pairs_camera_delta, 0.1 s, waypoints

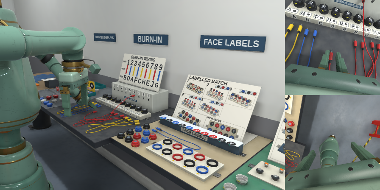R -219 38 772, 0 96 28, -20 27 -94, 110. L -319 75 1500, 54 55 64, 66 20 -73, 21. Base. Camera 528, -1 -96 -28

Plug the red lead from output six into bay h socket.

R: position x=+0 y=-1 z=+0 | L: position x=+0 y=+17 z=+6 rotation rx=+0.1 ry=-0.1 rz=+0.4 | base forward=+0 left=+0 turn_left=+0.0
